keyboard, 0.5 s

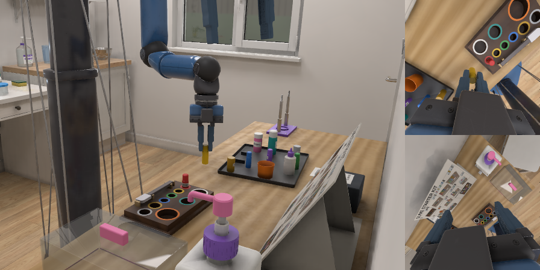R 66 33 694, 12 99 -9, -92 8 -37, 94. L 22 373 1078, 2 99 -14, -100 1 -5, 16. Base. Camera 517, 1 30 95, 100 -4 0

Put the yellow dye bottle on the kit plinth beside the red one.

L> a67 f35 s51 x5
